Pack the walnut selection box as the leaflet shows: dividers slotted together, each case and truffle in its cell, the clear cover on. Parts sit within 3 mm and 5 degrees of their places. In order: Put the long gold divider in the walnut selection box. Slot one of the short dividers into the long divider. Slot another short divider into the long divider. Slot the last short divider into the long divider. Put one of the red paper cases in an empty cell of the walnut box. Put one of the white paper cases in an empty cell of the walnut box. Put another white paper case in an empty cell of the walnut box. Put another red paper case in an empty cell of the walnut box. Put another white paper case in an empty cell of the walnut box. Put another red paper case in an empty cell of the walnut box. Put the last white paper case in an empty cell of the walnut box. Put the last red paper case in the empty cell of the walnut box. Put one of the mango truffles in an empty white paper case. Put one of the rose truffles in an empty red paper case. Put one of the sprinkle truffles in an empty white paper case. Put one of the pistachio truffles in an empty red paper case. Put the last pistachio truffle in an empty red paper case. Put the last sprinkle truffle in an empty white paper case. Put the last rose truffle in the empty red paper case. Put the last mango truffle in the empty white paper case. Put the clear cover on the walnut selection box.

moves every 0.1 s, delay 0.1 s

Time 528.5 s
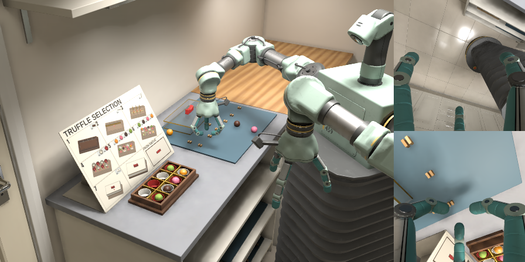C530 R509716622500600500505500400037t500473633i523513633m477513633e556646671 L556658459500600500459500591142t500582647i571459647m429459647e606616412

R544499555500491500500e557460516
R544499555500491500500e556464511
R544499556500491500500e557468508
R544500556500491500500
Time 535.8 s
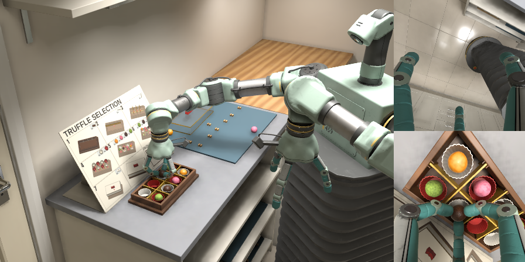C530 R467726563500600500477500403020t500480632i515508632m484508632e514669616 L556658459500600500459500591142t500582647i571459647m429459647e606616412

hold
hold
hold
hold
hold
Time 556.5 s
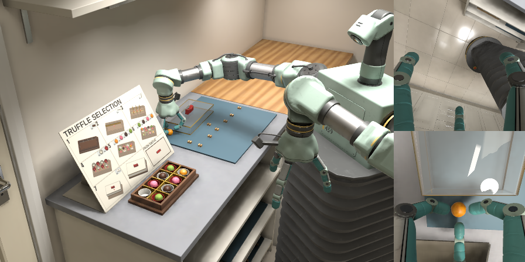C530 R469728645506599511557506418035t500474632i522513633m478513633e534659654 L556658459500600500459500591142t500582647i571459647m429459647e606616412

R502501499
Rt500505500i496498500m504498500
R502498499t500506500i496497500m505497500
Ri496497500
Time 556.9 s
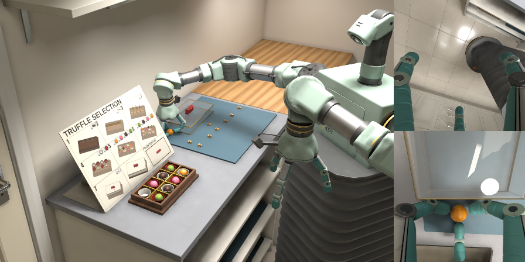C530 R469730645505599511557506418033t500475632i521512633m478512633e534660653 L556658459500600500459500591142t500582647i571459647m429459647e606616412

Rt500503500i496497500m505497500
Rt500503500i495498500m505497500
Rt500498500i499500500m501500500
Rt500500499i497499498m503498498
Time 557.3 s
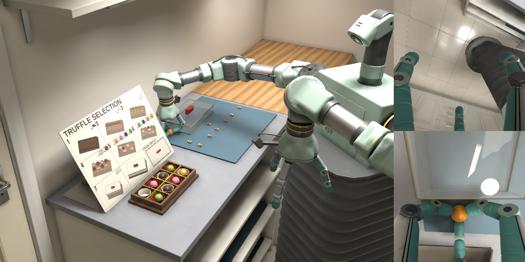C530 R469730645505599511557506418023t500480633i517509633m483510634e534660653 L556658459500600500459500591142t500582647i571459647m429459647e606616412

Rt500503497i494497495m506497495
Rt500505497i492496495m508496494
Ri494496496m506497496
hold
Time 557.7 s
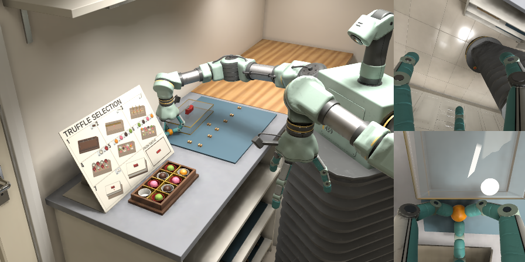C530 R469730645505599511557506418022t500480632i516509632m484509632e534660653 L556658459500600500459500591142t500582647i571459647m429459647e606616412

hold
R501491500
R501484500t500502499i496498498m504498498
R501473500
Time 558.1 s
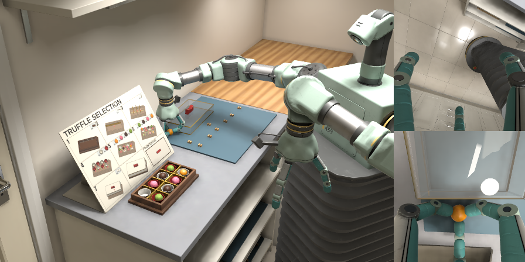C530 R469730645505599511557506418022t500480632i516509632m484509632e534660653 L556658459500600500459500591142t500582647i571459647m429459647e606616412

R502468499
R502474499
R502484499
hold
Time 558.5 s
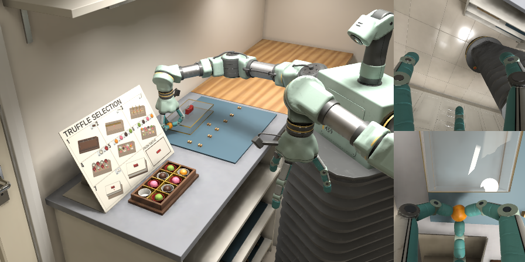C530 R469721645505599511557506418022t500480632i516509632m484509632e535656654 L556658459500600500459500591142t500582647i571459647m429459647e606616412

hold
hold
Rt500503498i495498497m504497497
R508495498
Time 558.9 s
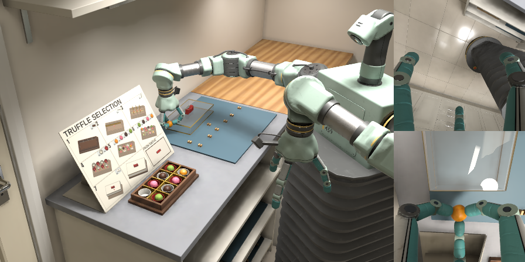C530 R469720645505599511557506418022t500480632i516509632m484509632e535656655 L556658459500600500459500591142t500582647i571459647m429459647e606616412

R520490494500501500500i495497497
R536488490499502501500
R551488485499503501500
R561491480499504501500t500504498i494497497m505497497
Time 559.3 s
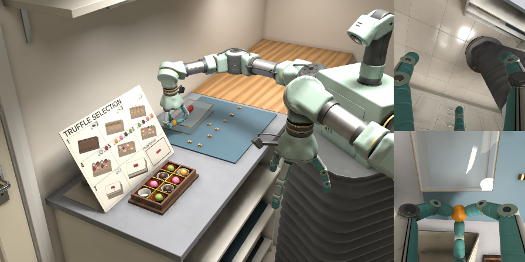C530 R475718643505599511556506417022t500480632i516509632m484509632e538654658 L556658459500600500459500591142t500582647i571459647m429459647e606616412

R564493473498504500500i494497496
R562495465498505500500
R557496457498505500500
R547497449498505500500
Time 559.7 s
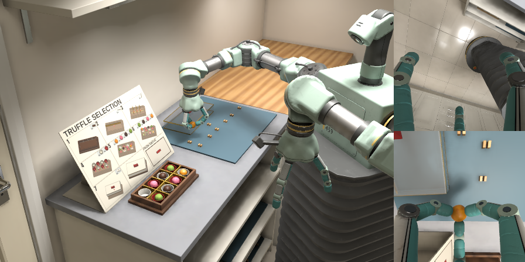C530 R496716634504599509552506415022t500480632i516509632m484509632e550650668 L556657459500600500459500591142t500582647i571459647m429459647e606616412

R536497441498504500500
R521497435498504500500e472512482
R507497432498504500500
R493497432498504500500
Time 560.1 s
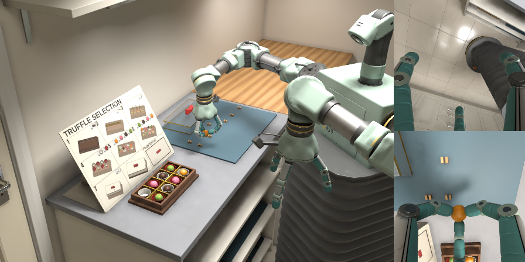C530 R506715615504600507547505412022t500480632i516509632m484509632e550650667 L556658459500600500459500591142t500582647i571459647m429459647e606616413

R484498433498504500500
R476498435498504501500
R471498437498504501500
R466498440498504501500
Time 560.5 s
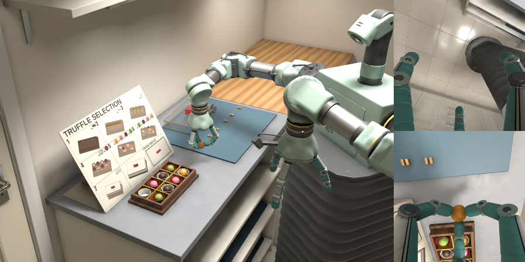C530 R501715593504600505543503410022t500480632i516509632m484509632e534657654 L556658459500600500459500591142t500582647i571459647m429459647e606616412

R462498442499504501500
R460498443499504501500
R458498445499504502500
R456498446498504502500
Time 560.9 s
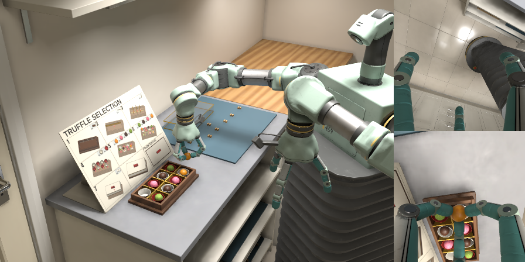C530 R488715574504600504539502408022t500480632i516509632m484509632e521661636 L556658459500600500459500591142t500582647i571459647m429459647e606616412

R455499448498504502500
R454499449499505502500
R453499450499505502500
R453500452499504502500
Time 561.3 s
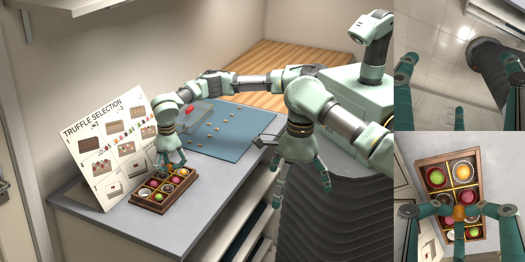C530 R472715556503600502534501406022t500480632i516509632m484509632e512661616 L556658459500600500459500591142t500582647i571459647m429459647e606616412

R454503454498504502500
R461510462499503502500
R472519473499503502500
R484525486
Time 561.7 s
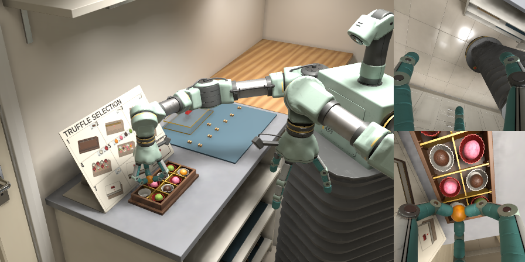C530 R457717541502600500530500405022t500480632i516509632m484509632e508659592 L556658459500600500459500591142t500582647i571459647m429459647e606616412

R493526495
R498521500
hold
R502505501
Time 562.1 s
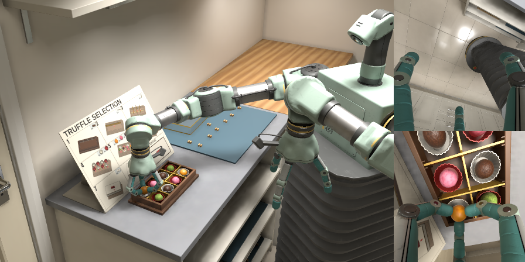C530 R454725539501600500529500404022t500480632i516509632m484509632e509663583 L556658459500600500459500591142t500582647i571459647m429459647e606616412

R502500500500500501500t500505497i494496496
hold
hold
R502498502
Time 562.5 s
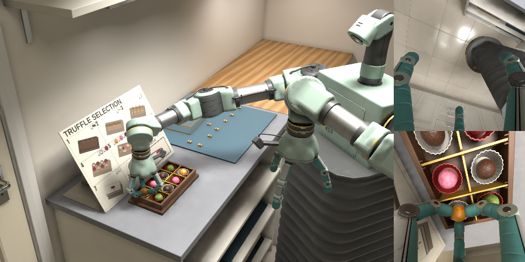C530 R454726539500600500529500404021t500480632i516509632m484509632e509664584 L556658459500600500459500591142t500582647i571459647m429459647e606616412

R502498503t500504498i496497497m504498498
Rt500501499i499499499m501499499
Rt500499500i501500500m499500500
Rt500498500i502501500m498501500
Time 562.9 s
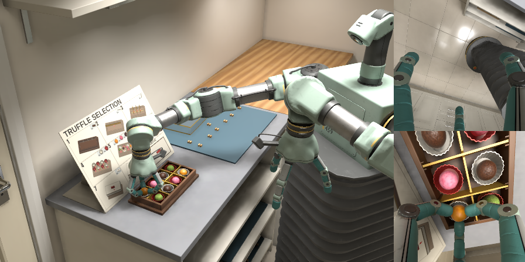C530 R454726539500600500529500404022t500480632i516509632m484509632e509664584 L556658459500600500459500591142t500582647i571459647m429459647e606616412

Rt500497500i503502500m496502500
Ri503502500
Rt500499501
Rm499501501
